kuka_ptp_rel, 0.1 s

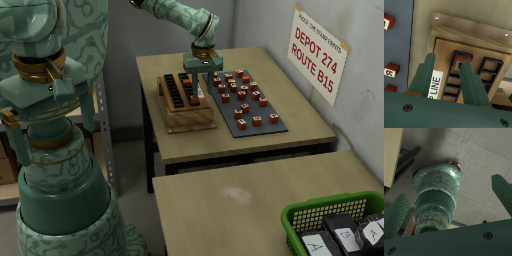R joints 102 46 -99 115 -118 103 -144, 410 -193 355, 0 0 -100, 0 -100 0, 110. L joints -28 37 12 124 74 -111 11, 229 396 110, 2 0 -100, -59 -81 -1, 34. Torso joints 430. Base. Camera 906 -446 760, -52 61 -59, 75 66 2

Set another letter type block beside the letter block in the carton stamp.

R: PTP_REL {A1 0.21, A2 0.09, A3 0.07, A4 0.12, A5 0.09, A6 0.16, A7 -0.04}
L: PTP_REL {A1 4.31, A2 0.95, A3 -0.79, A4 -4.11, A5 1.48, A6 -0.70, A7 -1.34}
SET_torso({t1 -1.4})
